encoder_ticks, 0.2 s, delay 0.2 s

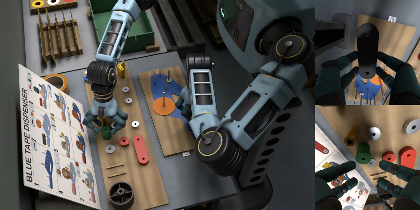R joints 69 9 -95 63 -100 56 76, 527 46 63, 9 30 -95, -94 35 2, 37, tips 19 -26 111, 19 27 111, -19 26 111, -19 -27 111. L joints 61 33 -103 134 -127 88 116, 233 63 95, 0 0 -100, 98 20 0, 30, tips 18 23 130, 19 -23 131, -19 -23 131, -19 23 130. Torso joints 831. Base. Camera 524 728 1063, -15 -59 -79, -97 26 -1
2832,2149,963,2769,911,2681,2910,37,19,-26,111,19,27,111,-19,26,111,-19,-27,111,2747,2421,881,3568,603,3045,3368,30,18,23,130,19,-23,131,-19,-23,131,-19,23,130,831,0,0,2048

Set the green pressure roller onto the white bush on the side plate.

2820,2124,964,2726,890,2647,2947,37,19,-27,111,19,27,112,-19,26,110,-19,-27,111,2741,2415,860,3549,585,3024,3373,15,18,10,126,19,-2,123,-19,-2,123,-19,2,122,832,0,0,2048
